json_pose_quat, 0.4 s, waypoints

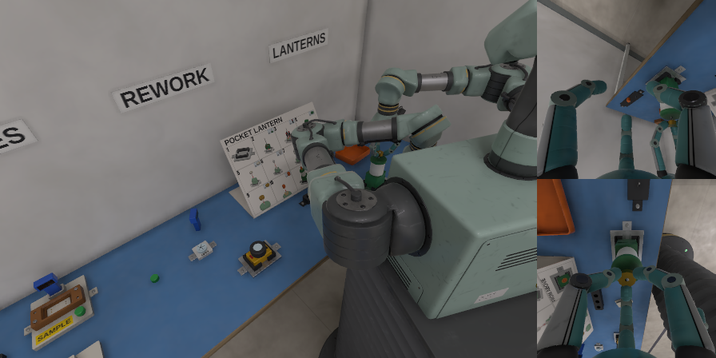R 506 -123 160, -1 0 -100, -100 7 1, 21, tips 0 -17 146, 16 10 146, -17 9 146. L 339 -147 171, 26 -32 -91, 11 95 -30, 64, tips 0 40 147, 35 -20 147, -35 -20 146. Base. Camera -207 374 717, 77 -10 -63, -21 -97 -10
{"right": {"position": [0.506, -0.123, 0.160], "rotation": [0.002, 0.680, -0.733, -0.003], "gripper": 0.021, "thumb": [0.000, -0.017, 0.146], "index": [0.016, 0.010, 0.146], "middle": [-0.017, 0.009, 0.146]}, "left": {"position": [0.339, -0.147, 0.171], "rotation": [0.139, 0.033, 0.977, -0.158], "gripper": 0.064, "thumb": [0.000, 0.040, 0.147], "index": [0.035, -0.020, 0.147], "middle": [-0.035, -0.020, 0.146]}, "base": [0.000, 0.000, 0.000]}

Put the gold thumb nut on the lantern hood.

{"right": {"position": [0.506, -0.123, 0.149], "gripper": 0.005, "thumb": [0.000, -0.006, 0.142], "index": [0.004, 0.002, 0.140], "middle": [-0.004, 0.002, 0.139]}, "left": {"gripper": 0.065}}
